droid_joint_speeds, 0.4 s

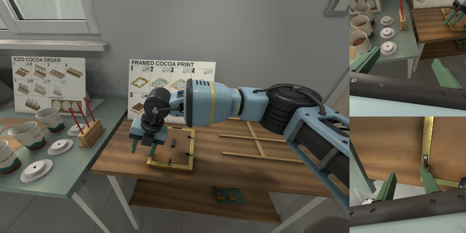R joints 127 25 -94 90 -86 67 83, 580 -35 45, 11 32 -94, -29 -89 -34, 50. L joints 42 65 23 133 -93 73 -9, 473 328 198, 67 -48 -56, -67 -72 -18, 110. Torso joints 274. Base. Camera 236 -30 430, 76 -28 -58, -35 -94 0

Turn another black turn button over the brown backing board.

[-0.01, 0.10, 0.02, 0.01, 0.02, 0.02, -0.10, 0.55, 0.00, 0.00, 0.00, 0.00, 0.00, 0.00, 0.00, 0.00, 0.000, 0.000, 0.000, 0.000]
